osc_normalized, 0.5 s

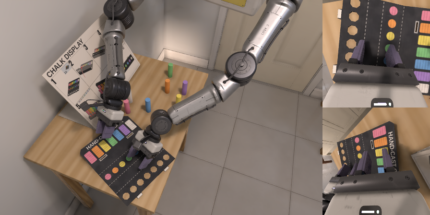R 756 -107 84, 68 6 -73, -18 -95 -25, 30. L 753 41 24, 70 -13 -70, -19 -98 -1, 55. Base. Camera 1025 329 867, -50 -33 -80, -55 83 0

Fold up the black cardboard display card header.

[-0.026, -0.154, -0.233, -0.112, 0.024, 0.009, -0.28, 0.000, 0.000, 0.000, 0.000, 0.000, 0.000, -0.17, 0.000, 0.000, 0.000]
